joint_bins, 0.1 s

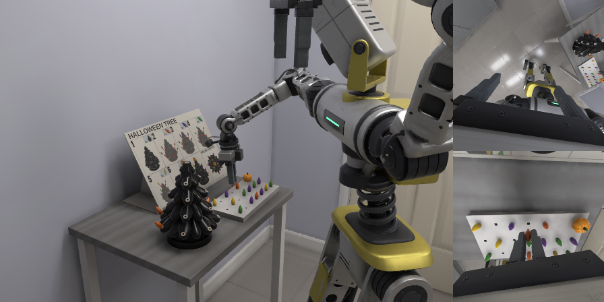R joints 75 97 -103 106 -93 67 -145, 268 -483 74, -9 5 -99, -44 -90 0, 12. L joints -8 146 56 89 -28 113 -133, 280 195 591, 0 0 -100, 0 -100 0, 110. Torso joints 464. Base. Camera 480 864 669, -13 -93 -34, -99 14 0

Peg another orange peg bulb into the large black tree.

131 127 130 139 123 134 142 0 128 127 128 129 128 127 128 255 129 128 128 128
